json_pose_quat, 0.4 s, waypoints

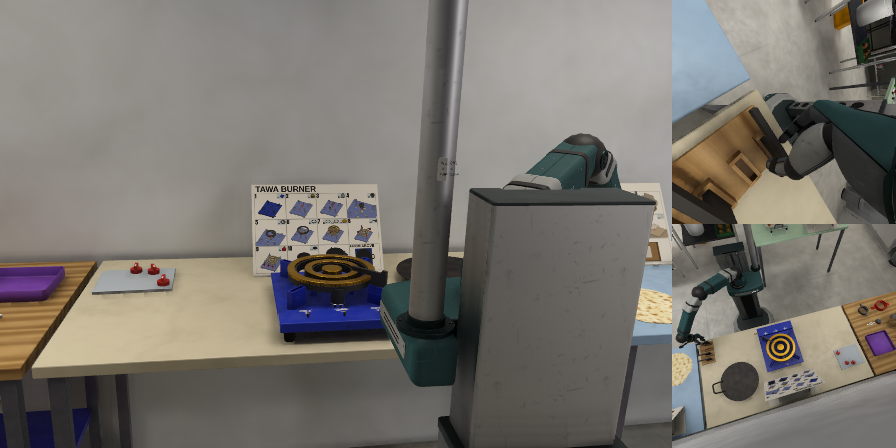R 444 -409 884, 36 40 -85, -92 -2 -40, 17, tips 15 24 124, 15 69 126, 7 43 74. Base. Camera -855 432 1464, 96 -14 -26, -14 -99 3
{"arm": {"position": [0.444, -0.409, 0.884], "rotation": [0.278, -0.714, 0.643, -0.001], "gripper": 0.017, "thumb": [0.015, 0.024, 0.124], "index": [0.015, 0.069, 0.126], "middle": [0.007, 0.043, 0.074]}, "base": [0.000, 0.000, 0.000]}

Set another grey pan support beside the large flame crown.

{"arm": {"rotation": [0.275, -0.712, 0.646, -0.005], "gripper": 0.009, "thumb": [0.015, 0.028, 0.124], "index": [0.015, 0.061, 0.126]}}
